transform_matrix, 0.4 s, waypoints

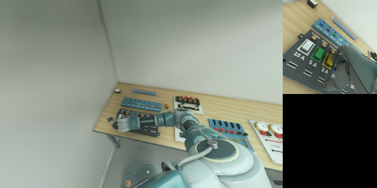R 457 -87 50, 1 1 -100, 81 -59 0, 27, tips 16 18 106, 16 76 108, 6 43 74, -10 41 66, -22 39 59. Base. Camera 124 -35 750, 60 -27 -75, -41 -91 0
matrix: 0.588 0.809 0.005 0.457 0.809 -0.588 0.006 -0.087 0.008 0.001 -1.000 0.050; gripper: 0.027; thumb: 0.016 0.018 0.106; index: 0.016 0.076 0.108; middle: 0.006 0.043 0.074; ring: -0.010 0.041 0.066; little: -0.022 0.039 0.059
base: 0.000 0.000 0.000

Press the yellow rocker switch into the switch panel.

matrix: 0.588 0.809 -0.002 0.454 0.809 -0.588 0.008 -0.086 0.006 -0.006 -1.000 0.024; middle: 0.007 0.043 0.074; little: -0.021 0.039 0.059
